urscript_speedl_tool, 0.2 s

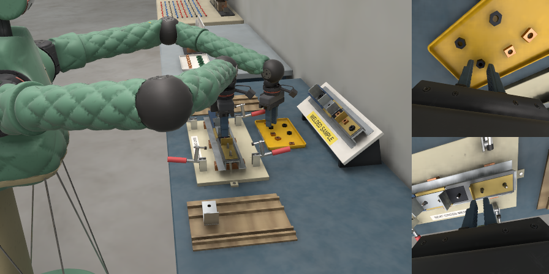R 36 618 1334, -1 100 0, 12 0 -99, 13. L 230 717 1620, 0 100 -1, -64 0 -77, 29. Base. Camera 748, -2 43 90, 100 4 0

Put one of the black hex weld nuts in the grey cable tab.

speedl(in_tool([-0.116, 0.179, -0.037, 0.00, 0.05, 0.00]), a=5) # right
rq_move(224) # right
speedl(in_tool([0.002, 0.003, 0.047, -0.01, -0.02, -0.01]), a=5) # left
rq_move(255) # left
set_base([0.000, 0.000, 0.00])
